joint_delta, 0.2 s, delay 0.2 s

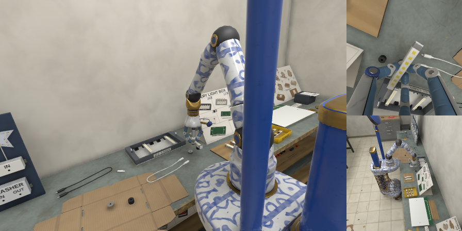R joints 22 29 14 115 -4 37 -94, 468 -54 86, 1 8 -100, 5 100 8, 15, tips 0 -20 147, 11 8 145, -10 8 145. Torso joints 586. Base. Camera -280 452 594, 82 -44 -36, -51 -86 -10

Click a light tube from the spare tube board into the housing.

R364576501338483576626485t500506498i497497498m503496498 B500500500
